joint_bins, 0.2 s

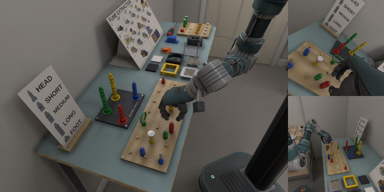R joints -2 10 -28 122 -28 -100 63, 408 -124 923, 1 -1 -100, 73 -68 1, 22, tips 15 28 124, 23 65 125, 6 66 125, -10 40 66, -22 39 60. Torso joints 840. Base. Camera 639 293 1487, -22 -69 -69, -93 36 -7

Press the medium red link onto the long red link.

128 128 128 128 128 128 128 60 128 128 128 128 128 128 128 128 128 128 128 128 128 128 128 128 128 128 128
